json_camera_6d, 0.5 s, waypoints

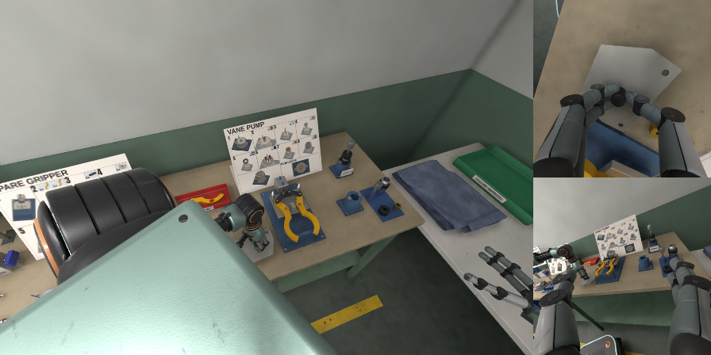R 516 213 541, -56 -53 64, 81 -18 57, 126, tips 0 -75 146, 12 74 147, -12 74 147. L -41 245 837, 5 66 75, -79 -44 43, 6, tips 0 11 142, 12 -12 145, -12 -13 145. Base. Head 46 51. Camera 1701, 0 -63 -77
{"right": {"position": [0.516, 0.213, 0.541], "rotation": [0.185, -0.830, -0.526, 0.805, -0.179, 0.565], "gripper": 0.126, "thumb": [0.000, -0.075, 0.146], "index": [0.012, 0.074, 0.147], "middle": [-0.012, 0.074, 0.147]}, "left": {"position": [-0.041, 0.245, 0.837], "rotation": [-0.616, 0.612, -0.496, -0.786, -0.439, 0.434], "gripper": 0.006, "thumb": [0.000, 0.011, 0.142], "index": [0.012, -0.012, 0.145], "middle": [-0.012, -0.013, 0.145]}, "base": [0.000, 0.000, 0.000], "head": [0.799, 0.883]}

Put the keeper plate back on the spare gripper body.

{"right": {"position": [0.515, 0.213, 0.541], "rotation": [0.184, -0.830, -0.526, 0.806, -0.180, 0.565], "gripper": 0.126, "thumb": [0.000, -0.075, 0.146], "index": [0.012, 0.074, 0.147], "middle": [-0.012, 0.074, 0.147]}, "left": {"position": [-0.024, 0.175, 0.789], "rotation": [-0.614, 0.672, -0.414, -0.785, -0.470, 0.403], "gripper": 0.000, "thumb": [0.000, -0.016, 0.126], "index": [0.012, 0.011, 0.134], "middle": [-0.012, 0.011, 0.133]}, "base": [0.000, 0.000, 0.000], "head": [0.799, 0.883]}
